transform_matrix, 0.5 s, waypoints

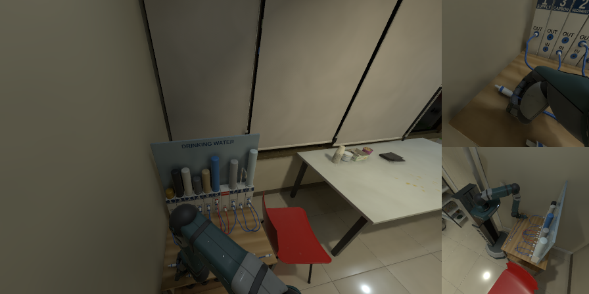R 395 328 798, -4 54 -84, 100 7 0, 0, tips 19 36 105, 19 52 107, 7 44 70. Camera 28 157 1775, 83 -16 -54, -19 -98 0
matrix: -0.061 0.997 -0.041 0.395 0.836 0.074 0.543 0.328 0.545 -0.001 -0.838 0.798; gripper: 0.000; thumb: 0.019 0.036 0.105; index: 0.019 0.052 0.107; middle: 0.007 0.044 0.070

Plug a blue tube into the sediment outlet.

matrix: 0.229 0.973 -0.027 0.426 0.751 -0.159 0.641 0.315 0.619 -0.167 -0.767 0.857; thumb: 0.018 0.042 0.103; index: 0.020 0.046 0.105; middle: 0.007 0.044 0.064
